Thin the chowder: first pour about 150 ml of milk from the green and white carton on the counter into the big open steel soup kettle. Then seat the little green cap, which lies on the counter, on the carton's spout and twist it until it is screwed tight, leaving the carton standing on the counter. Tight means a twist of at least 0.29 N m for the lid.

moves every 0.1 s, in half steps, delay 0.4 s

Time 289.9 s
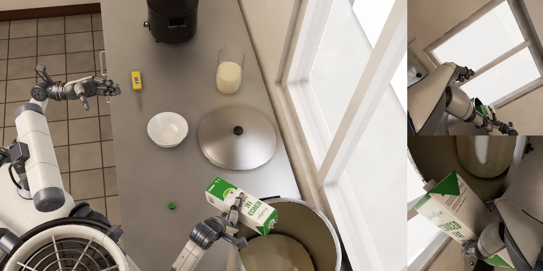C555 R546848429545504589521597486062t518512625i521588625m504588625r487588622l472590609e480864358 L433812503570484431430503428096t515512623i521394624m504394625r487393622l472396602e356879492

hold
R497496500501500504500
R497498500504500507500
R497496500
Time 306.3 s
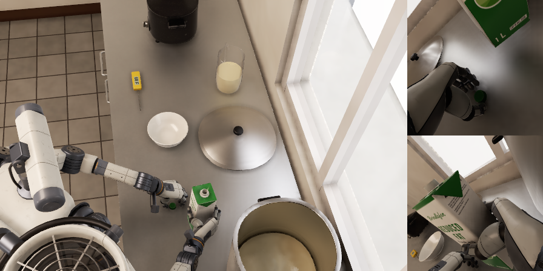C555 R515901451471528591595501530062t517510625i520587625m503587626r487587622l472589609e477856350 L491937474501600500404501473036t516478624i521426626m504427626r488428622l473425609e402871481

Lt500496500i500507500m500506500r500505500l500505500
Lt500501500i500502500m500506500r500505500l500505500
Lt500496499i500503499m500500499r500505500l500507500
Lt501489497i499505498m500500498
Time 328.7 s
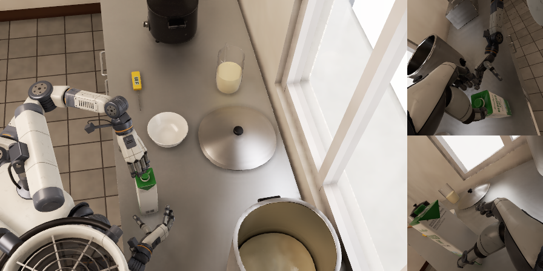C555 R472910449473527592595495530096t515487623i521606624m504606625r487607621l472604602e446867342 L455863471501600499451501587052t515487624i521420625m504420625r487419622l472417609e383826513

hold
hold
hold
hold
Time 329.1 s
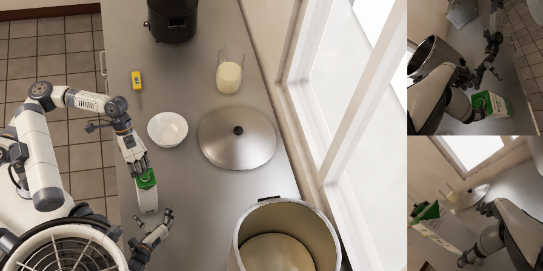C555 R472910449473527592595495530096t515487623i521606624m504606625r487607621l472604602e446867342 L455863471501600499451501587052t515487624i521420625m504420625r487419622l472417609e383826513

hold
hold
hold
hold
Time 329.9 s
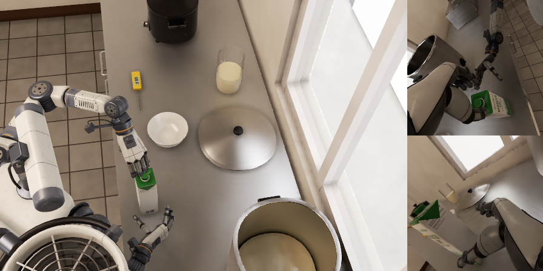C555 R472910449473527592595495530096t515487623i521606624m504606625r487607621l472604602e446867342 L455863471501600499451501587052t515487624i521420625m504420625r487419622l472417609e383826513

hold
hold
hold
hold
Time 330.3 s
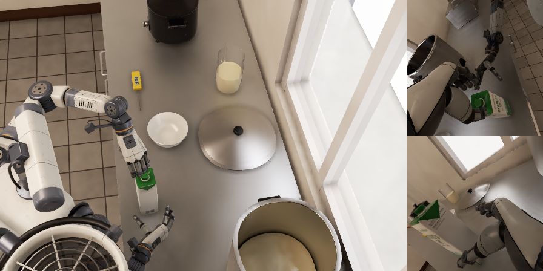C555 R472910449473527592595495530096t515487623i521606624m504606625r487607621l472604602e446867342 L455863471501600499451501587052t515487624i521420625m504420625r487419622l472417609e383826513

done
